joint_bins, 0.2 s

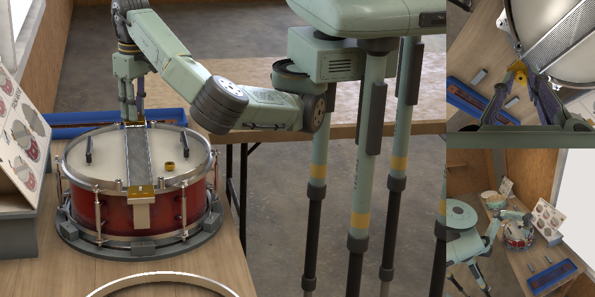R joints -47 106 62 112 64 108 156, 611 -86 1008, 0 -1 -100, 76 65 0, 27. Torso joints 593. Base. Camera 826 1581 1658, -23 -88 -41, -97 25 1

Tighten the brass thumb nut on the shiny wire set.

122 140 135 128 121 117 77 57 129 128 128 128
